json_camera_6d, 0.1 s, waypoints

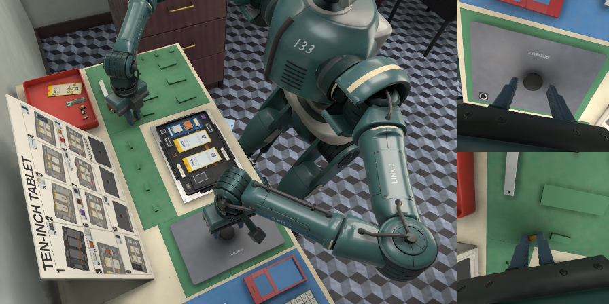R -281 -100 1044, -5 55 83, 63 -63 46, 16. L -1 181 838, -5 55 83, -90 34 -27, 54. Base. Camera 1693, 5 -55 -83
{"right": {"position": [-0.281, -0.100, 1.044], "rotation": [-0.778, -0.544, 0.313, 0.626, -0.629, 0.461], "gripper": 0.016}, "left": {"position": [-0.001, 0.181, 0.838], "rotation": [0.432, 0.764, -0.479, -0.900, 0.337, -0.275], "gripper": 0.054}, "base": [0.000, 0.000, 0.000]}

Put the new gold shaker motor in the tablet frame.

{"right": {"position": [-0.280, -0.105, 1.034], "rotation": [-0.775, -0.550, 0.312, 0.630, -0.625, 0.461], "gripper": 0.008}, "left": {"position": [-0.001, 0.180, 0.838], "rotation": [0.432, 0.764, -0.479, -0.900, 0.337, -0.275], "gripper": 0.054}, "base": [0.000, 0.000, 0.000]}
